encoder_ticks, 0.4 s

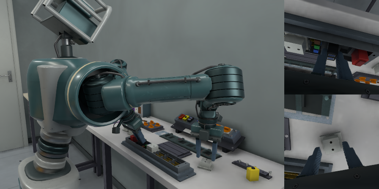R joints 103 53 -119 105 -87 70 26, 446 -270 898, 0 0 -100, 39 -92 0, 47. L joints 97 6 -114 128 -123 84 -51, 330 -1 906, 49 0 -87, -1 100 0, 21. Torso joints 401. Base. Camera -203 -780 1288, 56 81 -18, 82 -57 -1
3216,2656,689,3237,1055,2841,2341,47,3156,2113,749,3501,646,3005,1467,21,401,0,0,2048

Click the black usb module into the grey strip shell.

3187,2650,682,3227,1035,2815,2344,47,3155,2114,748,3499,648,3002,1465,0,401,0,0,2048
